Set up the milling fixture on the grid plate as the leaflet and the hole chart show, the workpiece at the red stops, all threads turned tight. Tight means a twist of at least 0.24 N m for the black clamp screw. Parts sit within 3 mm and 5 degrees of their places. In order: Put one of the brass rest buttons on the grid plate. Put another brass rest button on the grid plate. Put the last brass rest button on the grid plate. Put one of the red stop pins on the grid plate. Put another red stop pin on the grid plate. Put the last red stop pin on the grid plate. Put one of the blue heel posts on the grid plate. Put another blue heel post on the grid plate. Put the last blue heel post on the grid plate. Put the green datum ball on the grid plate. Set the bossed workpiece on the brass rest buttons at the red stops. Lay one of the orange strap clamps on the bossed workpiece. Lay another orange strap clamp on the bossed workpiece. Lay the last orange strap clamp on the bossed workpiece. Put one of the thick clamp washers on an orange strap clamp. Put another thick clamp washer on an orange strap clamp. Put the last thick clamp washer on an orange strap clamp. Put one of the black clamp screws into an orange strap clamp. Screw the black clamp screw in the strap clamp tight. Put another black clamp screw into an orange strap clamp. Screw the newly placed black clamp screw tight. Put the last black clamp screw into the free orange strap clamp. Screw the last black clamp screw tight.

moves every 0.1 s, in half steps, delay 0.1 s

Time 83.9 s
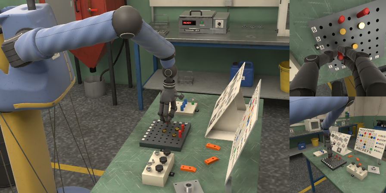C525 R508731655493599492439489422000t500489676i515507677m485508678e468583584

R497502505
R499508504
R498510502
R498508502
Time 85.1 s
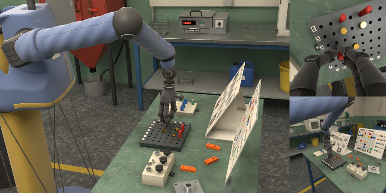C525 R508732655493599492439489422000t500489676i515507677m485508677e469584584

R498490502
hold
hold
hold
R498496502
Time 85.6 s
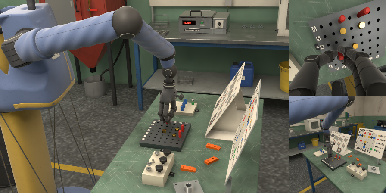C525 R508731655493599492439489422000t500490676i515507677m485508677e468583584

hold
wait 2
R498500502
R496504503
R496506503500500502500
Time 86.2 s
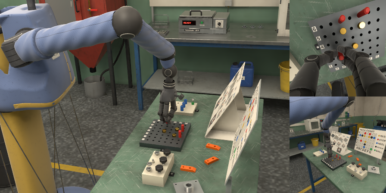C525 R508731655493599492439489422000t500490676i515507677m485508677e469584584

R498506502
R498506502498500500500
R498506502498500500500
R499506504
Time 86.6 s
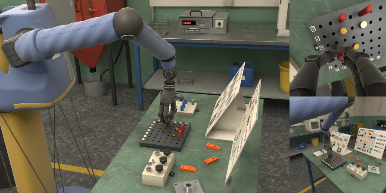C525 R508733655492599492439489422000t500490676i515507677m485508677e469585584

R498506502
R498506502498500502500
R498506502
R498498502500500500500
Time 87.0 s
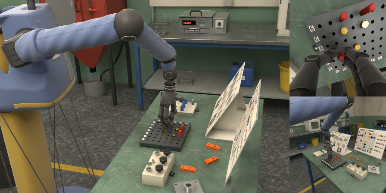C525 R508735656491599491439488422000t500490675i515507677m485508677e470586585

hold
hold
hold
hold
